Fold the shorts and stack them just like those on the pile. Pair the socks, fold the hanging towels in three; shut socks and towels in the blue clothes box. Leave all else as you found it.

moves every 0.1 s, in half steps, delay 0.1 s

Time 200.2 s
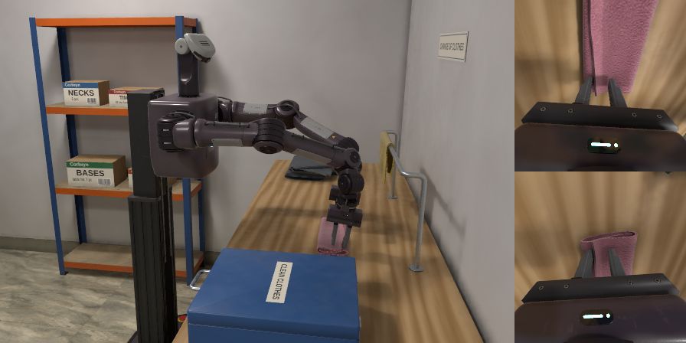C515 R568664614488599502402488518028e507568597 L578664670488599503402488518029e527567707

R518498495498500486500 L521498499498500486500
R518498495497500488500 L520498496497500488500
R520498496497500488500 L520498496497500488500
R517496497498500486504 L516496499498500486503
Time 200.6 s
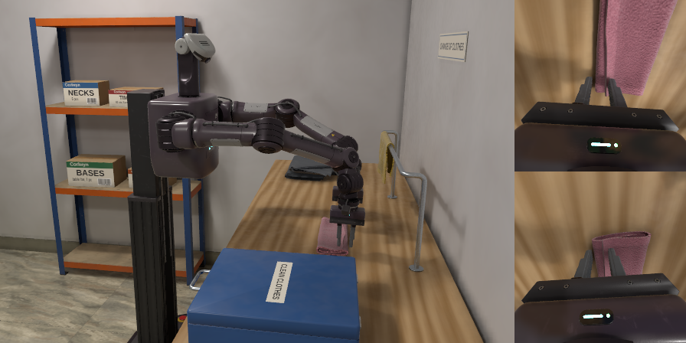C515 R573664613498600500402498518028e506567594 L583664669498600500402498518029e527567710

R503482499499500488500 L502482501497500488500
R488464501499500493508 L488464503497500492507
R480456504499500493500 L481454502499500493500
R480456504499500493504 L480456504499500493504e498470523
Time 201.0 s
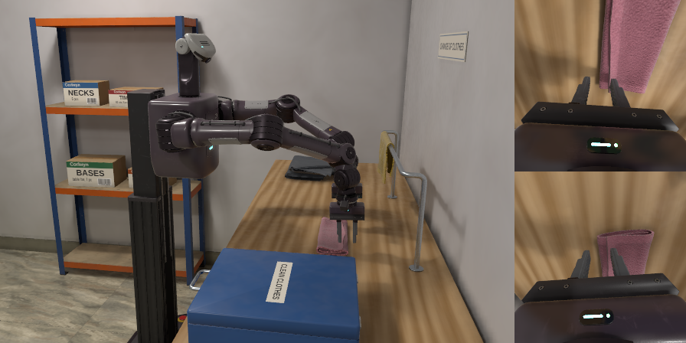C515 R574659613506600499402506518036e505563588 L583659669506600499402506518036e528563717

R481458502499500493500 L482458505499500493500e496470522
R483458503498500495504 L483458503498500495504
R483456503498500495500e489472486 L483458503498500495500
R483460503499500493500e489472486 L485460504499500493500
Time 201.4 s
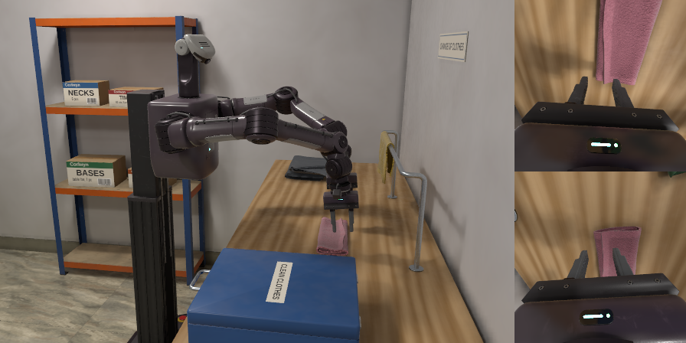C515 R570650614511599498402511518044e501557581 L580650669511599498402511518044e527556724

R488476501 L488476503
L495492502
hold
hold
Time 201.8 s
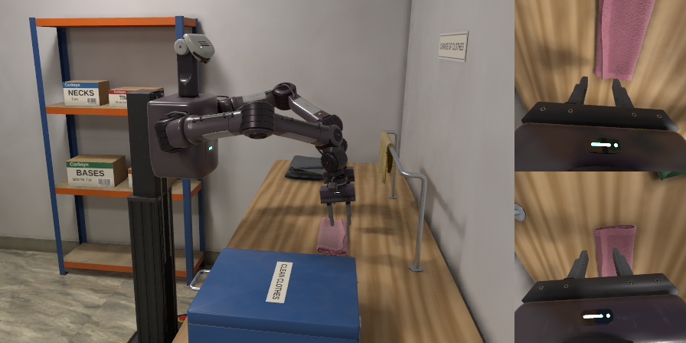C515 R568646614514599498403514518044e499553578 L578646670514599498403514518044e526552727

hold
hold
R495496502 L498496499
R495496502
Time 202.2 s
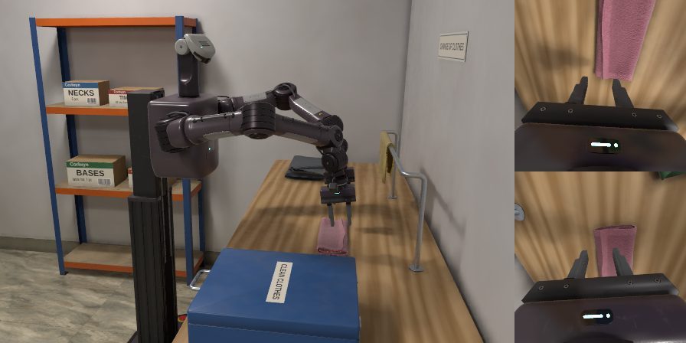C515 R568646614514599498403514518044e499553578 L578646670514599498403514518044e526552727

R496498500
hold
hold
hold
B500505500
